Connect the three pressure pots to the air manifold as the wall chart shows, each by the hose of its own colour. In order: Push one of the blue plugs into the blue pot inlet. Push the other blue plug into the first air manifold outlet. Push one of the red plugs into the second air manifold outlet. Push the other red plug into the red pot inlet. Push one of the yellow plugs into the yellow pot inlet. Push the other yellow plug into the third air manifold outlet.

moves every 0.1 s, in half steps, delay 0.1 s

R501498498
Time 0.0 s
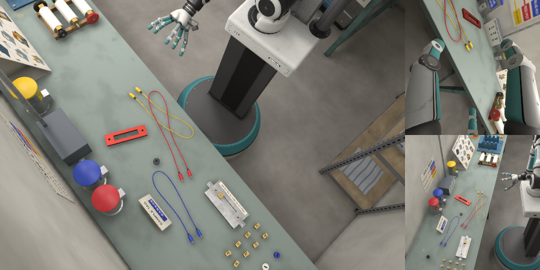C569 R502796464443550435421487559158t500410647i585472647m553573647r447573647l415472647e538663505

R500494492503498497500
R501488482506492493500
R502478463514486487500
R501464444522478479500
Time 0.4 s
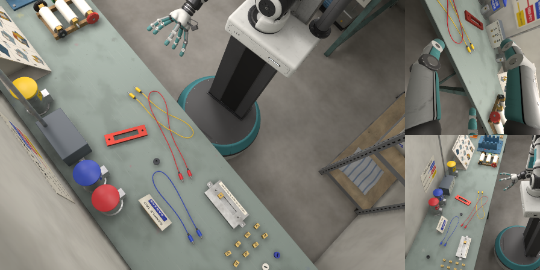C569 R502794461447554434418488556158t500410647i585472647m553573647r447573647l415472647e538660502

R502454428531474478500
R502450420538472482500
R503448418539474488500
R504450420539478494500
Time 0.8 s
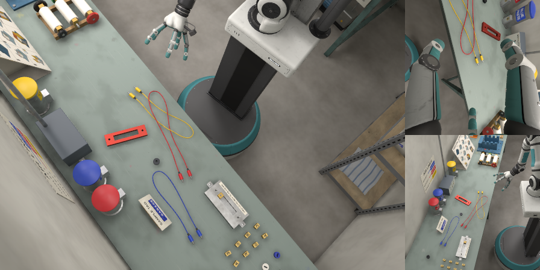C569 R503785446469576443407489536158t500410647i585472647m553573647r447573647l414472647e543641477

R505452423537482500500
R505452424536484504500
R505452423533490509500
R505452423527496514500
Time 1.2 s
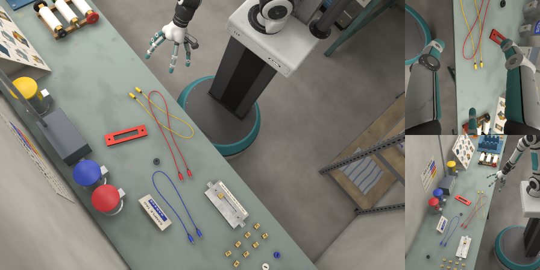C569 R504775429474590464404480519158t500410647i585472647m553573647r447573647l414472647e560627455

R504456428521500514500
R499474458510502509500
hold
R497498503
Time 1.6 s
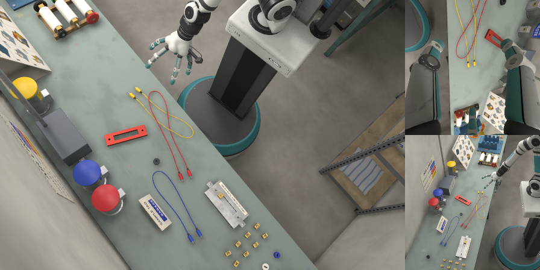C569 R504768417466591476406470516158t500410647i586472647m553573647r447573647l414472647e574623448

hold
hold
hold
hold
R494494492501500504500
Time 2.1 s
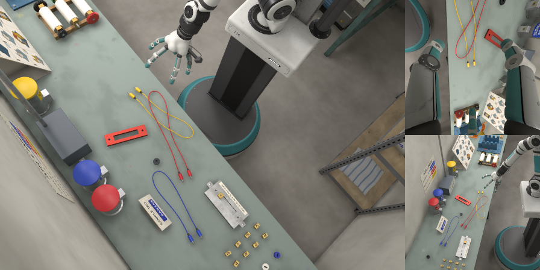C569 R504768417467591475406470516158t500410647i586472647m553573647r447573647l414472647e574623449

R488490482504502507500
R490490478504502507500
R493490481505502505500
R496490484503504505500
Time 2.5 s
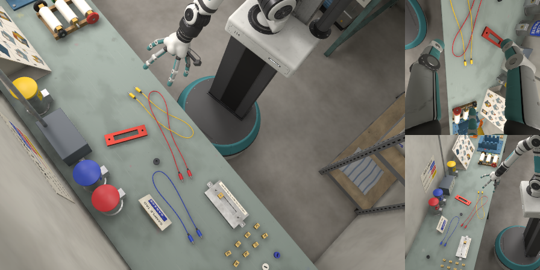C569 R502766414463590478407466516158t500410647i586472647m553573647r447573647l414472647e575623447

R496490486503502505500
R492488485502502507500
R489488480502502507500
R491488481502502509500
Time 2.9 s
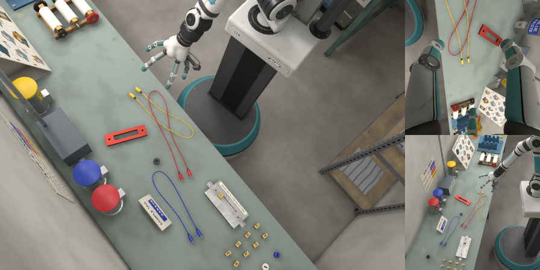C569 R500764410459589481409462517158t500410647i586472647m553573647r447573647l414472647e576623446

R493484475501504511500
R494470448503506520500
R499456423503508528500
R512450414500510531500
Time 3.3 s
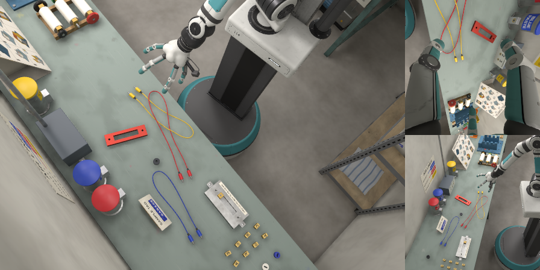C569 R498759400447584485415450520158t500410647i586472647m553573647r447573647l414472647e579623443

R523450417496508530500
R533452428494506529500
R535460443493506525500
R527472464493502517500
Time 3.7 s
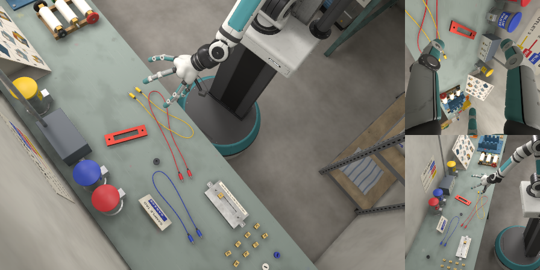C569 R502749384431571487428435525158t500410647i586472647m553573647r447573647l414472647e583622440

R516482482495500511500
R505492495
hold
hold
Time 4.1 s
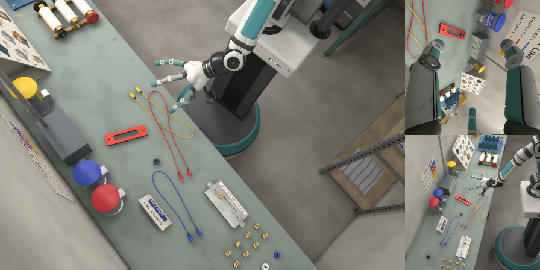C569 R506745379424564486435430529158t500410647i586472647m553573647r447573647l414472647e585622439

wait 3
R499498504
R498498506
hold
hold
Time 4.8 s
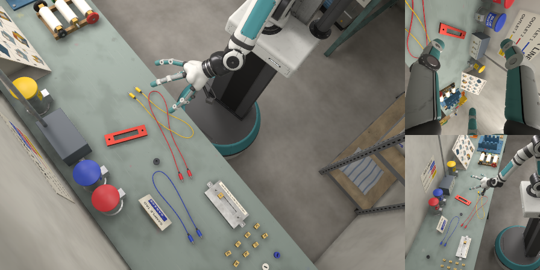C569 R506745379425564485435430529158t500410647i586472647m553573647r447573647l414472647e585622439

hold
B502503500
B508509500
B515517500
R502500494 B522524500
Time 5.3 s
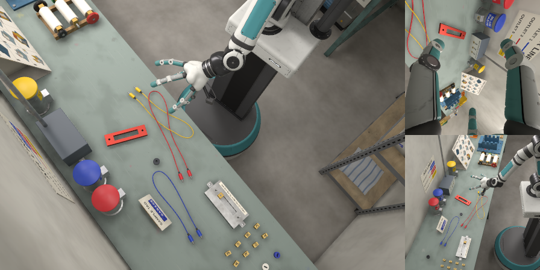C569 R506745378425564485435430529158t500410647i586472647m553573647r447573647l414472647e586622437

B528531500
B533537500
B538542500
B541546500
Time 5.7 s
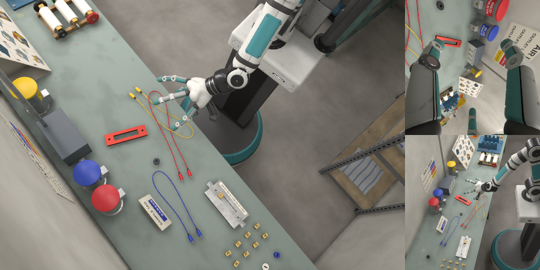C569 R509745360425564485435430529158t500410647i586472647m553573647r447573647l414472647e589622420

B543548500
B544549499
B544549499
B542548500
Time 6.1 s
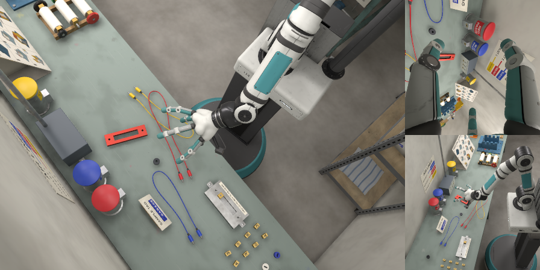C569 R514745332424564485435430529158t500410647i586472647m553573647r447573647l414472647e593622392

B540545500
B536541500
B532536500
B527530500
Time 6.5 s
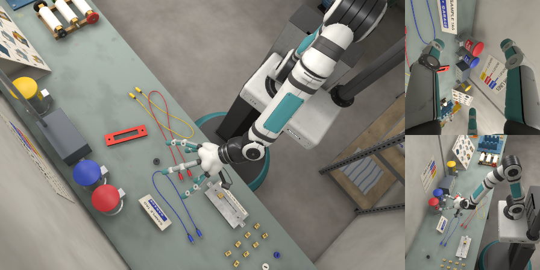C569 R519745305424564486435430529158t500410647i586472647m553573647r447573647l414472647e598622365

B521523500
B514515500
B507507500
hold
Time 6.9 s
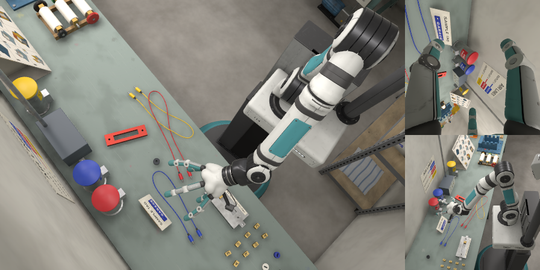C569 R521745291424564486435430529158t500410647i586472647m553573647r447573647l414472647e600622351

hold
hold
hold
hold
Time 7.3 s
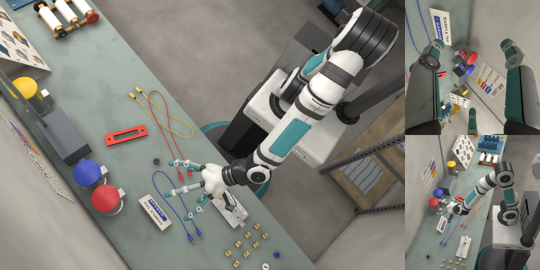C569 R521745291424564485435430529158t500410647i586472647m553573647r447573647l414472647e600622351

hold
hold
Rt500501500i498501500m499498500r501498500l502501500
Rt500506500i493502501m496494501r504494501l507502501
Rt500528507i479507506m487482506r513482506l521507506
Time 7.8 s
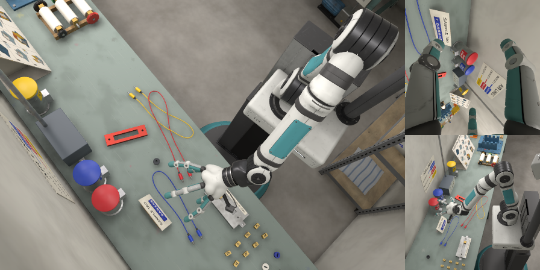C569 R521745290424564486435430529158t500410647i585472647m553572647r447572647l415472647e600622350

Rt500536507i479507505m487482505r513482505l521507505
Rt500536505i479507504m487482504r513482504l521507504
Rt500534500i478507502m486482502r514482502l522507502
Rt500525497i478507500m487482500r513482500l522507500
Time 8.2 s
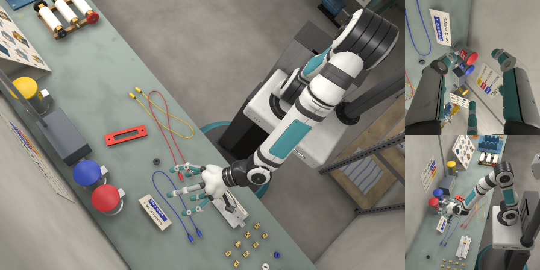C569 R521745290424564486435430529111t500444654i564479652m540555652r460555652l436479652e600622350

Rt500518496i479507499m487482499r513482499l521507499
Rt500513494i479507497m487482497r513482497l521507497
Ri479507496m489484497r513482496l519506497
Ri483505495m490486497r512483494l517505497
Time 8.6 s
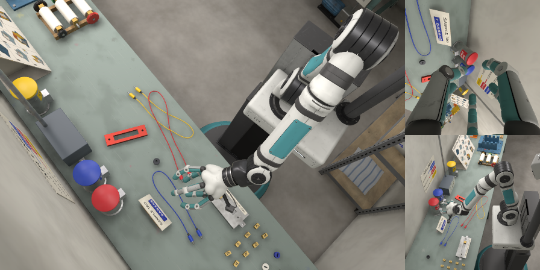C569 R521745290424564486435430529060t500471650i540487651m525534651r475534651l460487651e600622350

Rm491487497r512483493l515505497
Rm492490497r512484491l512504497
R499500502r511485490
R502510501498498493500r511485489
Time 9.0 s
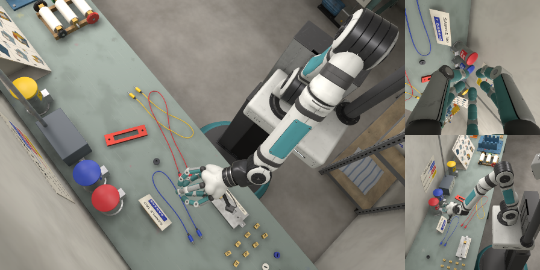C569 R521745290424564486435430529027t500476647i524492647m514518648r490514644l479493648e600622350

R505526497496496484500m499498499r510486487
R506548493494494471500r509487487
R510568488489492457500r509488486
R512582487488490449500r508489485
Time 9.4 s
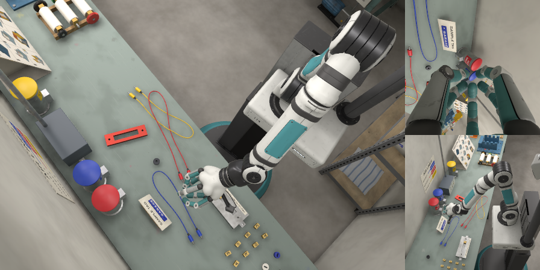C569 R523751289433572482426439529015t500475647i523492647m511515647r502497630l482494647e598623349

R513586485486490446500r507490484
R513586485482492445500r506491484
R512584487482494445500r504494486
R512582489480494446500r503497489
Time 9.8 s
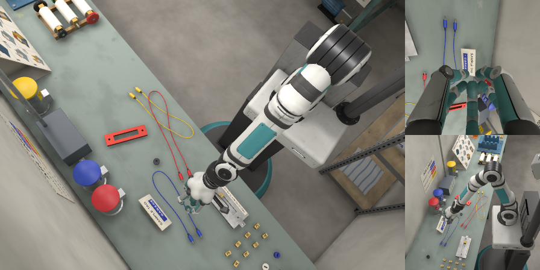C569 R526771285468590470407476528025t500476647i523492647m511515646r511485613l482494647e585628342

R512582489478496446500r501499491
R512580487477496448500r500500493
R514580487475496449500r500500493
R513580489472498451500r499501493
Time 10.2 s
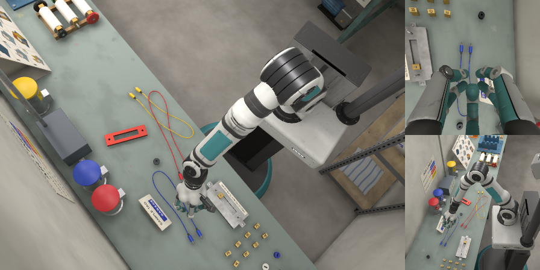C569 R531792280511588454406524524027t500476647i523492647m511515646r513482599l482494647e557647333

R512580489474498453500
R514582487475498462500
R516582486479498471500r500500499
R513564489486498484500
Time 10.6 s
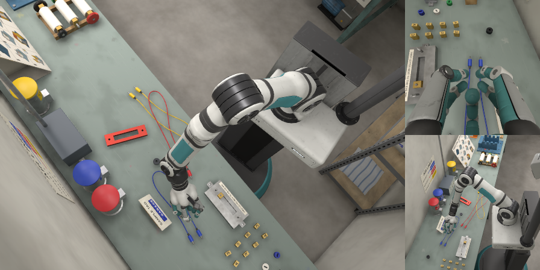C569 R534807277536572440418554516027t500476647i523492647m511515646r512483593l482494647e542666331

R510540493493500494500
R507518498
R502504501500500500500
hold
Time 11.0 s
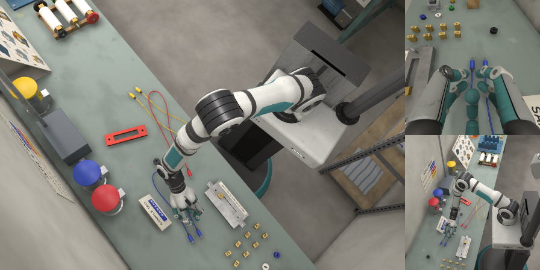C569 R536817275542565436422562512027t500476647i523492647m511515646r512483593l482494647e536679329

hold
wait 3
R504498501
hold
R502498501
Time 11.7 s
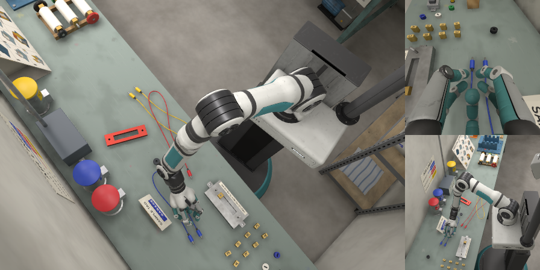C569 R536817275542565436422562512027t500476647i523492647m511515646r512483593l482494647e536679329

hold
hold
R506504493
R513512483500502500500
R524522467
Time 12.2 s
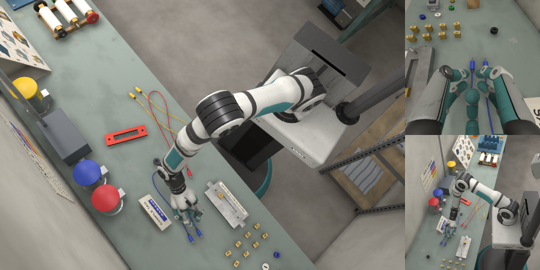C569 R537818274542565436422562512027t500476647i523492647m511515646r512483593l482494647e536679328

R530530459499502502500
R526532466
R517528478500502500500
R509522490
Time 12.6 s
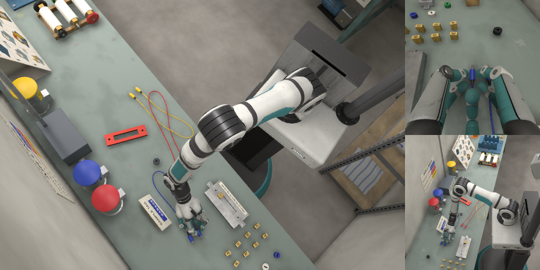C569 R542825266541565436422561513027t500476647i523492647m511515646r512483593l482494647e538685321

R505518495
R502510499
Rm499503501l497502501
Rm497506503l495505502
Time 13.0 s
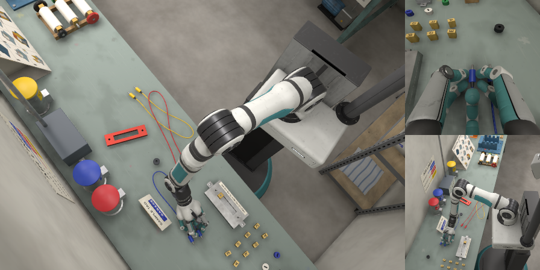C569 R543828265540565436422562514026t500476647i523492647m512512645r512483593l485492646e538688319

Rm496509503l492507502
Rm496511504l490509502
Rm496514504l489510502
Rm497516504l488511502
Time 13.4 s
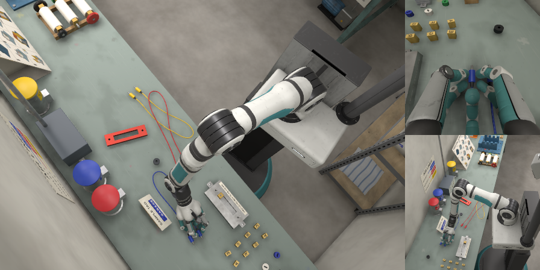C569 R543827265540565435422562513025t500476647i523492647m510513646r512483593l483493646e539688319

hold
Rm494492499l509503500
R503508503m491487493l514504495
hold
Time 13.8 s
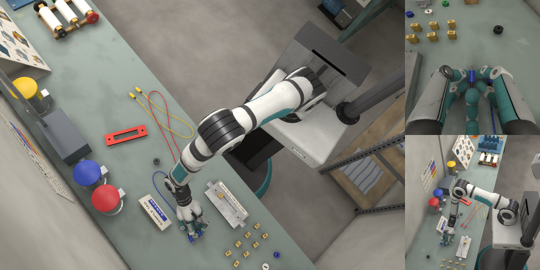C569 R543827265540565435422562513024t500476647i523492647m509511647r512483593l485494647e539688319

Rm496495496l505503497
Rm496497498l502506499
Rm495496497l502506499
Rm495495497l503506499
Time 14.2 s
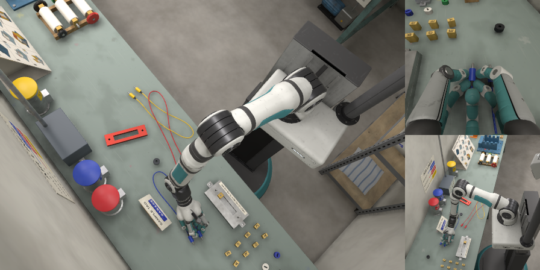C569 R543828265540565436422562514020t500476647i523492647m506506644r512483593l491494645e539689319

Rm495494496
Rl503505499
Rm495493496
hold
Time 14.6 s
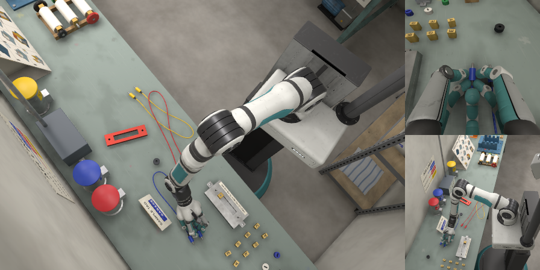C569 R543828265540565436422562514020t500476647i523492647m507506645r512483593l491494646e539688319

hold
R502490501
R502480501
R502470501l505504497
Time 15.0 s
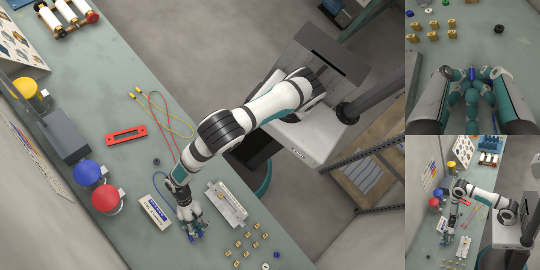C569 R543827265540565436422562514019t500476647i523492647m506504645r512483593l490496647e539688319

R501464502m494494495l509503495
R499466502m494493495l511503494
R499476502m493493495l512503494
R501488502l513504494
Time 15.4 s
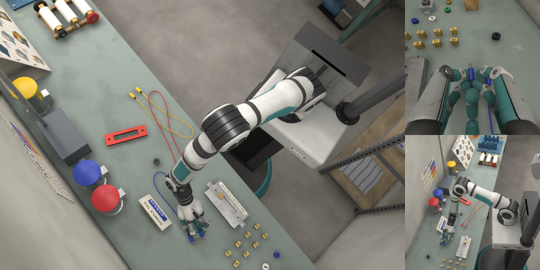C569 R543820265540565436422561514019t500476647i523492647m507502644r512483593l490495647e540681320

Rm492493495
hold
hold
R492486506498502499500
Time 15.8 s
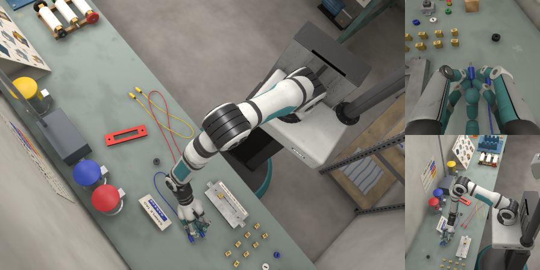C569 R543819265540565436422561514019t500476647i523492647m507501645r512483593l491494648e541680320

R484472514498506499500
R471452523500510500500
R458436532500512500500
R448424537500514500500
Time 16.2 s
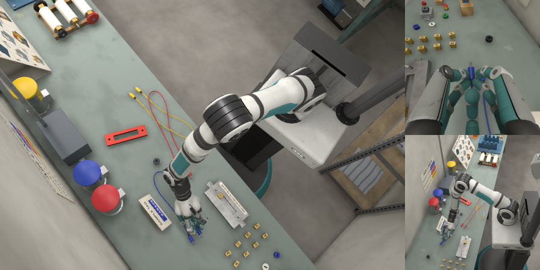C569 R538812268537565433423562518019t500476647i523492647m507501645r512483593l491494648e540675324

R445418540500516500500
R445416540500518500500
R445416539500518500500
R447416539500518500500
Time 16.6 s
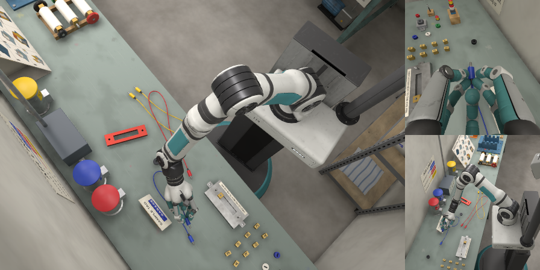C569 R525794276528565429426561527019t500476647i523492647m507501645r512483593l491494648e543661336

R449414540500518500500
R454412539500520500500
R461408541500520500500
R471404542500524500500
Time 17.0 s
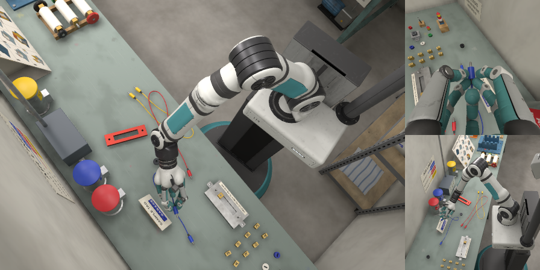C569 R514775285517565426431561538019t500476647i523492647m507501645r512483593l491494648e550647346

R486404542500528500500
R512406539496532501500
R535410537489534501500
R556424543489532501500
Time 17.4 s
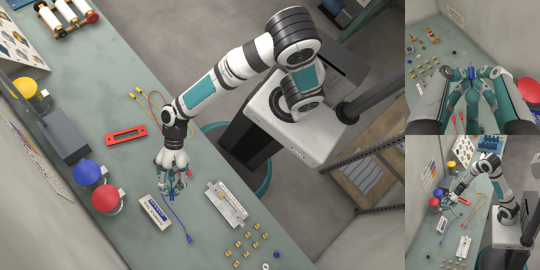C569 R512754294499563422441562551019t500476647i523492647m507501645r512483593l491494648e567632356

R564446553494524500500
R542486570498504499500
R509526586502486499500
R480556586507480498500
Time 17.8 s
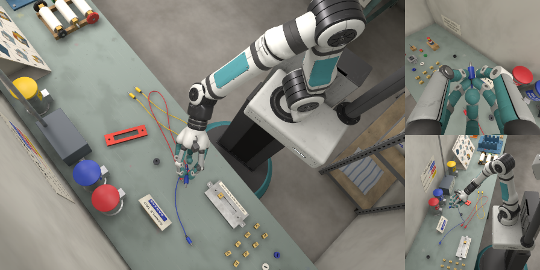C569 R523746307490560421447564555019t500476647i523492647m507501645r512483593l491494648e586624363

R464570575509482498500
R459580563507494498500
R458584554504510499500
R454586543504524501500
